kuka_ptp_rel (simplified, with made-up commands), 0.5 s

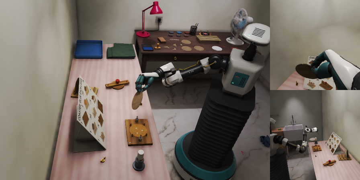R joints 34 51 111 5 -70 78, 579 -514 341, 78 -8 -63, 34 -78 52, 0, tips 15 41 124, 24 52 125, 6 52 125, -10 43 56, -22 42 51. Torso joints 249. Base. Camera 1497 -202 1079, -74 -28 -61, -41 91 8

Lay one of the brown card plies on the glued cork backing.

PTP_REL {A1 -9.20, A2 -17.16, A3 -3.34, A4 -34.24, A5 5.90, A6 -2.64}
